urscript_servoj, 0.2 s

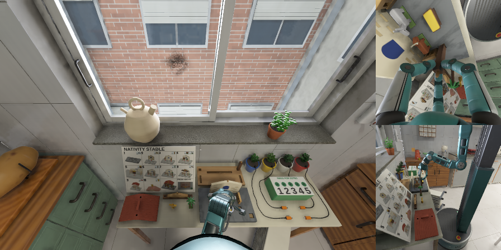R joints -1 -12 120 -13 -66 -138, 399 17 120, 17 23 -96, -83 56 -1, 15, tips 0 -16 152, 13 8 151, -14 8 152. Torso joints 742. Base. Head 25 43. Camera 105 35 903, 66 31 -68, 42 -91 0
servoj([-0.0226, -0.2137, 2.0870, -0.2253, -1.1492, -2.4041])
rq_move(229)
set_thumb([0.000, -0.016, 0.152])
set_index([0.013, 0.008, 0.151])
set_middle([-0.014, 0.008, 0.152])
set_torso([0.742])
set_base([0.000, 0.000, 0.0000])
set_head([0.4385, 0.7513])

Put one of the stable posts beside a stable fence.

servoj([-0.0269, -0.2170, 2.0703, -0.2311, -1.1302, -2.3938])
rq_move(254)
set_thumb([0.000, -0.008, 0.148])
set_index([0.004, 0.002, 0.146])
set_middle([-0.003, 0.002, 0.146])
set_base([0.000, 0.000, -0.0001])
